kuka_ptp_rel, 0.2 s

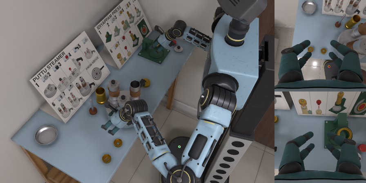R joints -24 10 18 129 14 -72 95, 403 -366 910, 56 -12 -82, -21 -98 0, 33, tips 19 -25 131, 19 25 131, -19 24 131, -19 -24 131. L joints 15 65 -31 131 40 -70 133, 465 241 995, 55 -10 -83, -17 -99 1, 50, tips 19 33 131, 19 -33 131, -19 -33 131, -19 33 131. Torso joints 795. Base. Camera 186 820 2022, 16 -59 -79, -96 -26 0

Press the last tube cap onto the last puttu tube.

R: PTP_REL {A1 -2.31, A2 -1.88, A3 5.27, A4 -0.71, A5 0.22, A6 1.86, A7 2.37}
L: PTP_REL {A1 -2.77, A2 1.87, A3 0.39, A4 -2.00, A5 -0.84, A6 3.80, A7 0.77}
L: GRIP(50.7)
